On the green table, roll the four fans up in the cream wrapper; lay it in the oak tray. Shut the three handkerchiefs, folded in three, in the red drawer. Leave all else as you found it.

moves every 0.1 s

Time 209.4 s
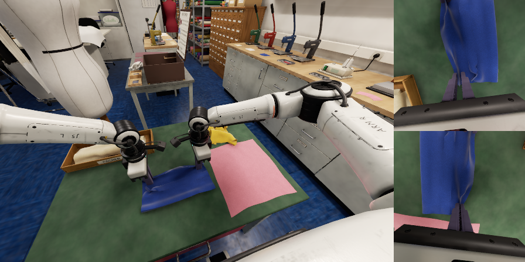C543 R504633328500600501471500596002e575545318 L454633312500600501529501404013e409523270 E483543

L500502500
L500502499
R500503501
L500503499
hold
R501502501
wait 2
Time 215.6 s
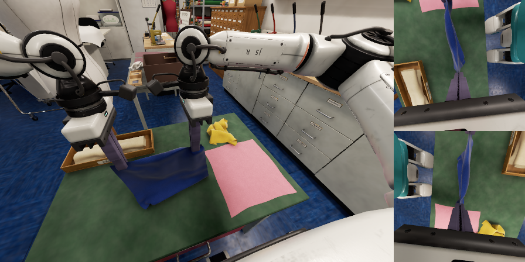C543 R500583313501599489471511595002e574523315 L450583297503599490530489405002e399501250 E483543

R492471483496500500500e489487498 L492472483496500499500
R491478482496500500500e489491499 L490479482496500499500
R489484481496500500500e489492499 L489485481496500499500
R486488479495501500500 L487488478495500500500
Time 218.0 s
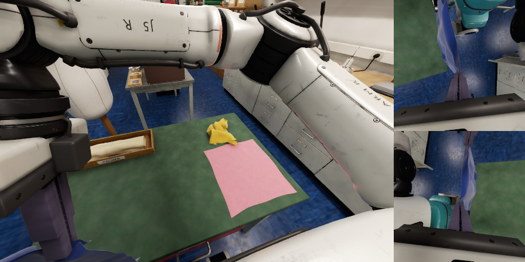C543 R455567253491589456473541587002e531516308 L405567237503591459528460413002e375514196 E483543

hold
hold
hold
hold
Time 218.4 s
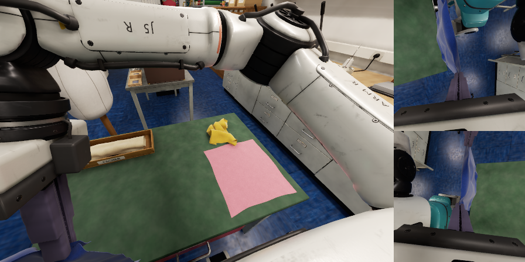C543 R455567253491589455473541587002e531517308 L405567237502591459528460413002e375514196 E483543

hold
hold
hold
hold
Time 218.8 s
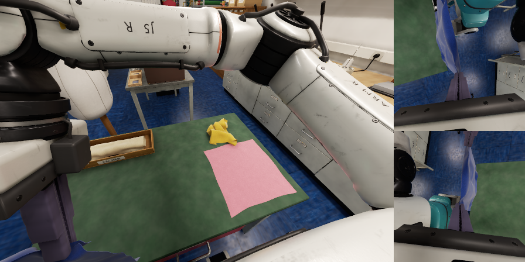C543 R455567253491589455473541587002e531517308 L405567237502591459528460413002e375514196 E483543

hold
hold
hold
hold
hold
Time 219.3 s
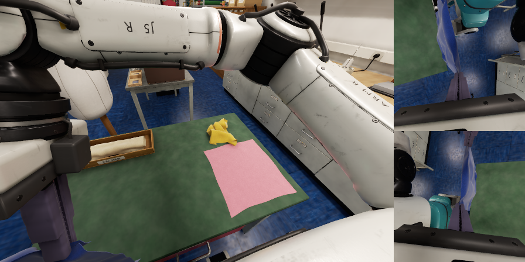C543 R455567253491589455473541587002e531517308 L405567237502591459528460413002e375514196 E483543

hold
hold
hold
hold
hold
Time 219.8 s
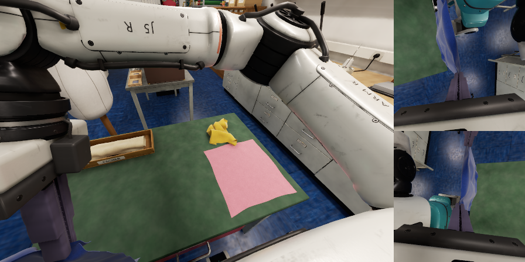C543 R455567253491589455473541587002e531517308 L405567237502591459528460413002e375514196 E483543

R499504501 L499503501
R498508503501500500500 L498507503
R498511504502500500500 L498510504501501500500e497508503
R498512504 L498512505502501501500e495513503
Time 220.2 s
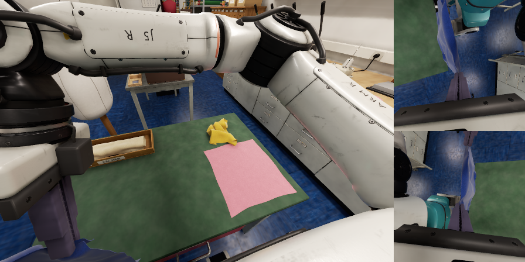C543 R454570254491590457473540588002e531518308 L404570238502591459527460413002e374515196 E483543

R498513505502500501500 L498513506502500501500e496511504
R498513507 L497514508502500500500e496510503
R497514509503500501500 L497514510503500500500e496512504
R496515512503500501500 L496514512504500501500e497509504
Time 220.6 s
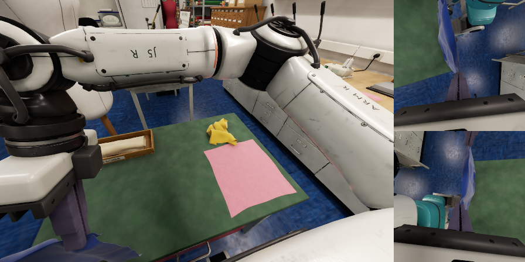C543 R453576257490591459472537589002e531520309 L403576241501592462527463411002e372520198 E483543

R495515515504500501500 L495515515504500501500e499504506
R495515518504500501500 L495515518504500501500
R494516520504500502500 L494516520505500502500
R494517522505500502500 L494516521505500502500
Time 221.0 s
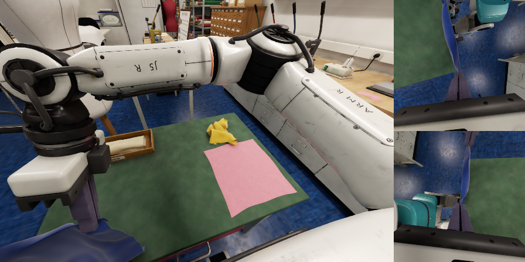C543 R451583264488593465471531591002e531522310 L401583249499595467528469409002e372521202 E483543

R494517522505501501500 L494517521505500501500
R493518521505501501500 L494518521505500501500e498505508
R493519521505500502500 L494519521505500501500e498507509
R493520521504500502500 L494521522505500501500e498507509
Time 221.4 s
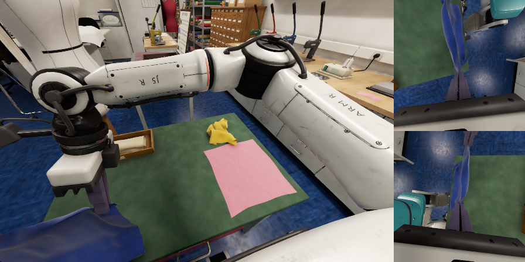C543 R448591274486595472471524593002e530525310 L398591258498596474528475407002e372522206 E483543

R494521522504500501500 L493521522505500501500e498509509
R493523522505500501500 L493522522505500501500
R493523522505500502500 L493523523506500501500e499509510
R494523523505500502500 L493523523506500501500e499510510
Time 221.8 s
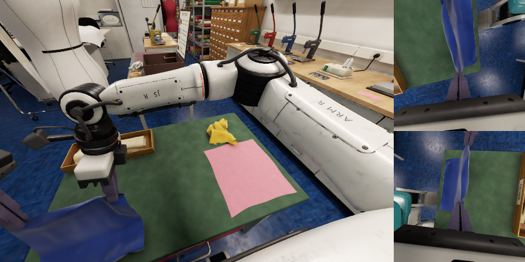C543 R445601284484596478471517594002e529529311 L395601268497598480529482406002e371525212 E483543

R493523522505500501500 L493523522505500501500
R493523521504500501500 L494523521505500501500
R494522520504500502500 L494523520505500500500
R495522520504500502500 L494522519504500500500
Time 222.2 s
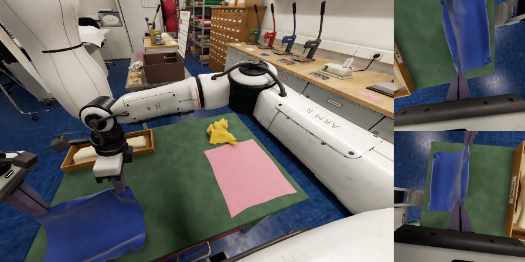C543 R442611293482597484470511595002e528534311 L392611278496599487529489405002e371528217 E483543

R494522519504500502500 L494522519504499501500
R494523520503501501500 L494523519505499501500
R494522519503501502500 L494522519505500500500e500513509
R494522518503500502500 L495522519504500500500
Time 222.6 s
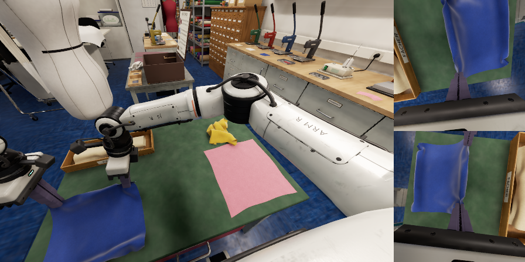C543 R439621302480597488471506595002e526540310 L389621286495600493529494405002e372532222 E483543

R494520517504500502500 L495521517504500500500
R496519516 L495518515504500500500
R496515513502500501500 L496515512503500500500
R497511509502500501500 L498511510502500500500
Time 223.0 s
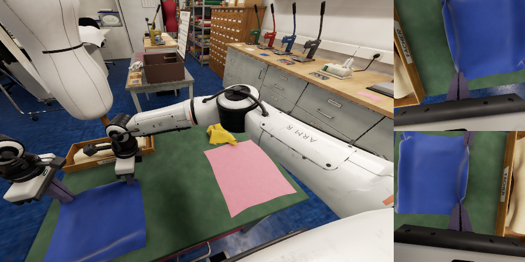C543 R437630309478597492470502596002e524545309 L387630293495600497529499404002e373535227 E483543

R499506505 L499506506
R500502502501500501500
L499501499
hold
